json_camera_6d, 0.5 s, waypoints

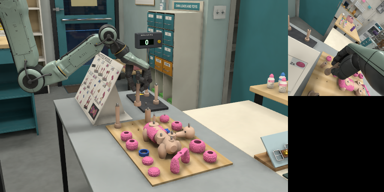R -27 -36 1262, -1 95 31, 97 -7 25, 9, tips 20 41 148, 31 68 150, 9 70 149, -14 50 69. Camera 1327, 0 -95 -32
{"arm": {"position": [-0.027, -0.036, 1.262], "rotation": [-0.258, -0.300, 0.918, 0.966, -0.074, 0.248], "gripper": 0.009, "thumb": [0.020, 0.041, 0.148], "index": [0.031, 0.068, 0.150], "middle": [0.009, 0.070, 0.149], "ring": [-0.014, 0.050, 0.069]}}

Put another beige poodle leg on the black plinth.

{"arm": {"position": [0.032, -0.070, 1.387], "rotation": [0.144, -0.313, 0.939, 0.990, 0.048, -0.135], "gripper": 0.000, "thumb": [0.020, 0.050, 0.146], "index": [0.030, 0.064, 0.148], "middle": [0.008, 0.066, 0.147], "ring": [-0.014, 0.051, 0.068]}}
